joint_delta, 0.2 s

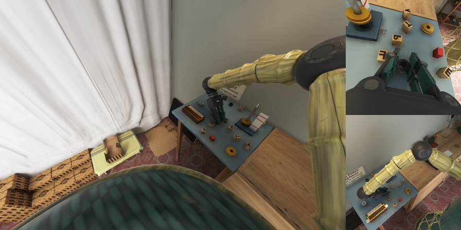R joints 116 -17 42 76 -44 -96 -5, 660 144 43, -26 -65 -71, -93 36 1, 26. Torso joints 551. Camera 110 53 599, 51 45 -74, 66 -75 0

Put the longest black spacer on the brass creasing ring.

R512509510506500489499492
